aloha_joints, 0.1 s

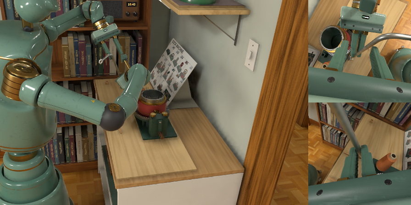R joints 81 24 -75 96 135 -58 114, 448 89 259, -24 87 -44, 78 44 44, 8. L joints 114 46 -74 132 117 -90 -137, 420 79 378, 41 -43 -81, -90 -34 -28, 41. Torso joints 285. Base. Camera 282 -1269 882, 20 85 -48, 98 -20 6
[1.982, 0.801, -1.294, 2.302, 2.037, -1.574, -2.393, 0.37, 1.409, 0.427, -1.315, 1.669, 2.348, -1.017, 1.994, 0.07, 0.285, 0.000, 0.000, 0.000]

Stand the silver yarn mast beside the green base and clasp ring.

[1.982, 0.802, -1.294, 2.302, 2.037, -1.574, -2.393, 0.37, 1.431, 0.444, -1.320, 1.661, 2.421, -1.016, 2.104, 0.00, 0.285, 0.000, 0.000, 0.000]
